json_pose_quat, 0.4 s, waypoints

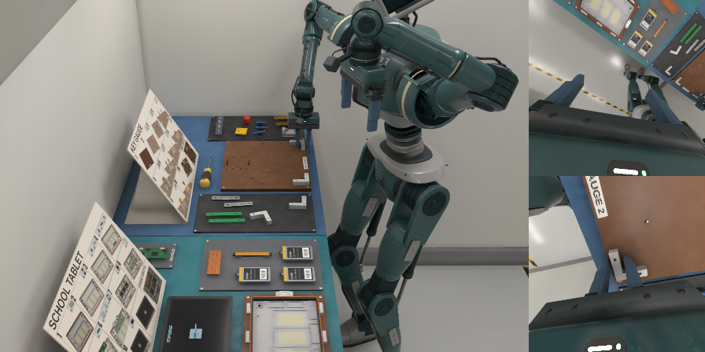R 156 -364 20, 0 0 -100, 94 -34 0, 26. L 359 379 521, 0 0 -100, 0 -100 0, 110. Base. Camera 960 1428 1109, -29 -80 -53, -94 34 0
{"right": {"position": [0.156, -0.364, 0.020], "rotation": [0.001, -0.818, -0.575, 0.000], "gripper": 0.026}, "left": {"position": [0.359, 0.379, 0.521], "rotation": [0.000, 1.000, 0.000, 0.000], "gripper": 0.110}, "base": [0.000, 0.000, 0.000]}

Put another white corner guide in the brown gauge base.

{"right": {"position": [0.156, -0.364, 0.036], "rotation": [0.001, -0.821, -0.571, 0.000]}, "left": {"position": [0.359, 0.379, 0.520]}, "base": [0.000, 0.000, -0.001]}
